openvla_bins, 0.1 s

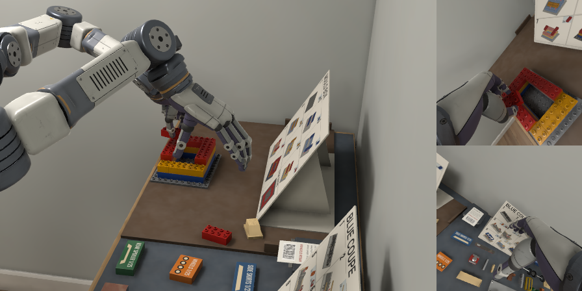R -13 17 1107, -3 89 45, 99 10 -14, 96, tips 15 -12 123, 21 106 124, 4 106 125, -13 107 122, -28 104 102. L -115 -42 1749, -2 89 45, -51 38 -77, 15, tips 16 -27 124, 15 -67 125, 6 -45 63, -10 -43 56, -22 -42 51. Base. Camera 1742, 2 -89 -45

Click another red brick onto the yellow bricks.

128 128 128 128 128 128 255 128 128 128 128 128 128 128 128 128 128 128 128 128 128 128 128 135 117 127 117 122 0 128 128 128 128 128 128 128 128 128 128 128 128 128 128 128 128 128 128
